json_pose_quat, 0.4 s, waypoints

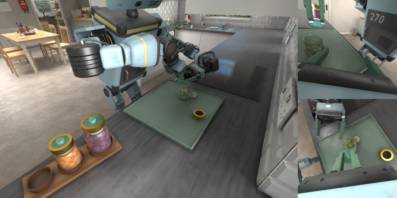R 439 -45 1053, 11 54 -84, 97 -24 -2, 20. L 391 83 988, -58 -77 -27, -80 60 1, 110. Base. Camera 742 -659 1381, -53 63 -57, 78 63 -2
{"right": {"position": [0.439, -0.045, 1.053], "rotation": [0.185, -0.755, -0.590, -0.218], "gripper": 0.020}, "left": {"position": [0.391, 0.083, 0.988], "rotation": [0.542, 0.359, -0.711, 0.270], "gripper": 0.110}, "base": [0.000, 0.000, 0.000]}

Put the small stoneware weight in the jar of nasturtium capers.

{"right": {"position": [0.451, -0.045, 1.053], "rotation": [0.184, -0.756, -0.588, -0.221], "gripper": 0.014}, "left": {"position": [0.392, 0.082, 0.989], "rotation": [0.543, 0.358, -0.709, 0.270]}}
